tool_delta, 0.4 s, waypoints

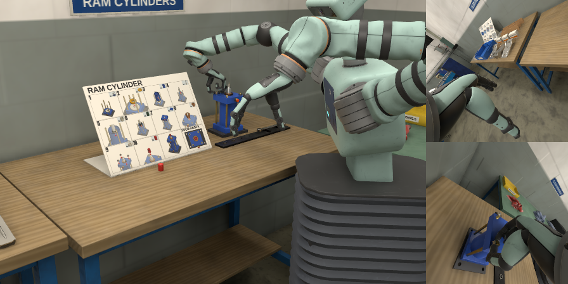R 21 420 1786, 0 100 0, 97 0 24, 4, tips 14 26 90, 15 49 91, 6 37 54. L 93 267 854, 0 100 0, 96 0 26, 81, tips 13 10 103, 18 -89 104, 3 -90 105. Base. Camera 576, 0 33 94, 100 -1 0

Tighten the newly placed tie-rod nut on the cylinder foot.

R501501501500500453503t499497500i500503500m500499499 L500500500500500500500 B500500500
